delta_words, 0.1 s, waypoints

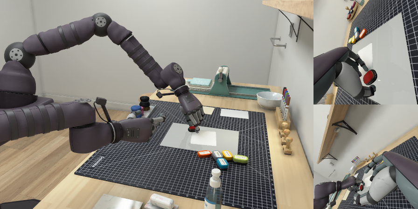R -18 353 862, 30 9 95, 95 0 -30, 40, tips 15 3 140, 15 81 141, 6 35 80, -9 32 70, -22 32 62. L 165 509 1105, 32 94 12, -33 0 94, 25, tips 15 -13 139, 15 -70 140, 6 -35 80, -9 -32 70, -22 -31 62. Camera 527, 0 35 94, 100 -1 0

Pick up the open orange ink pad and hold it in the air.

R near 1 tipaway 0 close 1t500500500i500500500m500500500r500500500l500500500 L down 2 close 6t500496500i500504500m500500500r500500500l500500500
